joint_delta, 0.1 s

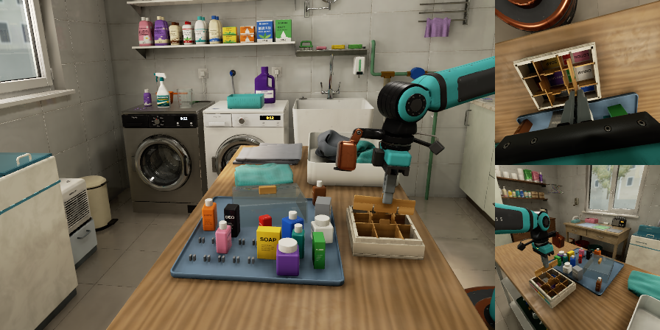R joints -31 -12 113 -2 75 23, 481 245 946, 8 1 -100, -14 99 0, 2. Base. Camera 541 1151 1293, 28 -91 -29, -96 -29 -3

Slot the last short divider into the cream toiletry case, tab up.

R499498532500474510498 B500500500
